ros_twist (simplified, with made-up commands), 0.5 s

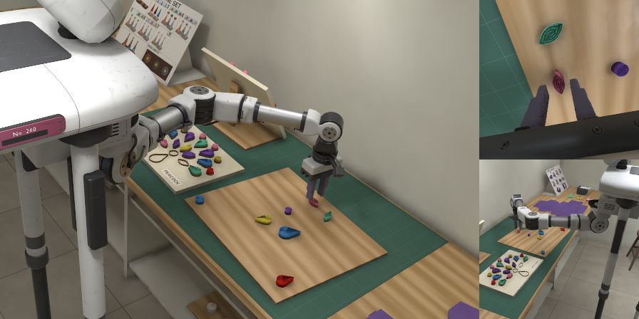R 827 -143 851, 0 0 -100, -99 10 0, 32. Base. Camera -296 -977 1843, 58 60 -55, 77 -63 11

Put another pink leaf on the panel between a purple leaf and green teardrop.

twist: {linear: {x: 0.001, y: 0.002, z: -0.017}, angular: {x: 0.00, y: 0.00, z: 0.00}}
gripper: {position: 0.032}
cmd_vel: {linear: {x: 0.000, y: 0.000}, angular: {z: 0.000}}
